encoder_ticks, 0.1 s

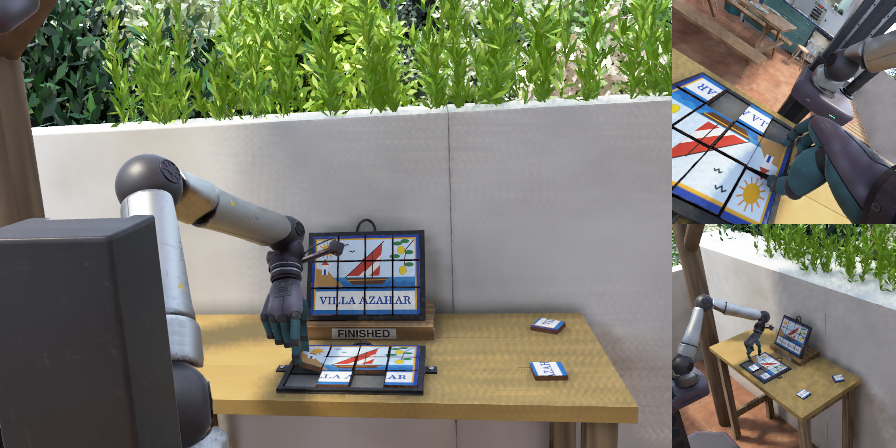R joints -23 45 -43 82 9 101 160, 453 -77 33, -7 -14 -99, -100 -2 7, 32, tips 16 13 124, 15 76 125, 6 45 63, -10 43 56, -22 42 51. Torso joints 532. Base. Camera -634 -350 500, 96 17 -20, 16 -98 -6
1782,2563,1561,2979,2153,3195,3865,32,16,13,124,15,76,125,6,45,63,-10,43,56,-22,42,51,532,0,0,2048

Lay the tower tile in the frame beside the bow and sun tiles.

1766,2552,1550,2999,2154,3160,3887,17,17,37,120,17,55,120,7,44,63,-11,42,56,-21,41,51,532,0,0,2048
